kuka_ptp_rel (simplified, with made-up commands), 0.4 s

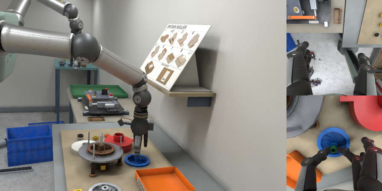R joints 91 17 -125 58 -60 18 67, 656 -206 60, 0 -1 -100, 37 93 -1, 14, tips 0 -19 144, 23 77 145, 0 13 146, -23 81 144. L joints -8 132 7 126 -60 30 -129, 398 392 322, 0 0 -100, 0 -100 0, 126, tips 0 76 145, 23 -74 147, 0 -74 147, -23 -74 147. Torso joints 835. Base. Camera 372 -1280 572, 25 94 -23, 97 -24 8

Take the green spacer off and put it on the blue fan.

R: PTP_REL {A1 -0.85, A2 -0.29, A3 -0.13, A4 -0.88, A5 0.49, A6 -0.10, A7 -0.27}
R: GRIP(0.0)
